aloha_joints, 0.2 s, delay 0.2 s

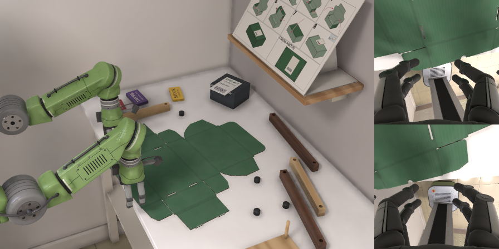R joints -11 -20 80 52 66 -140 162, 479 -75 79, 1 19 -98, -5 -98 -19, 70, tips 18 -43 147, 18 43 147, -18 43 147, -18 -43 147. L joints -1 -19 82 48 69 -144 149, 488 144 80, -1 -19 -98, -4 -98 19, 70, tips 18 43 147, 18 -43 147, -18 -43 147, -18 42 147. Torso joints 720. Base. Camera 247 -1149 1125, 29 75 -59, 93 -36 0
[-0.009, -0.334, 1.433, 0.834, 1.198, -2.505, 2.601, 0.55, 0.018, 0.043, 0.147, 0.018, -0.043, 0.147, -0.018, -0.043, 0.147, -0.018, 0.042, 0.147, -0.189, -0.349, 1.398, 0.907, 1.146, -2.452, 2.824, 0.55, 0.018, -0.043, 0.147, 0.018, 0.043, 0.147, -0.018, 0.043, 0.147, -0.018, -0.043, 0.147, 0.720, 0.000, 0.000, 0.000]

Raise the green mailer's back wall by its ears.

[-0.008, -0.341, 1.438, 0.838, 1.200, -2.506, 2.601, 0.55, 0.018, 0.043, 0.147, 0.018, -0.042, 0.147, -0.018, -0.042, 0.147, -0.018, 0.042, 0.147, -0.191, -0.354, 1.403, 0.910, 1.146, -2.454, 2.827, 0.56, 0.018, -0.042, 0.147, 0.018, 0.043, 0.147, -0.018, 0.043, 0.147, -0.018, -0.043, 0.147, 0.720, 0.096, -0.052, 0.135]
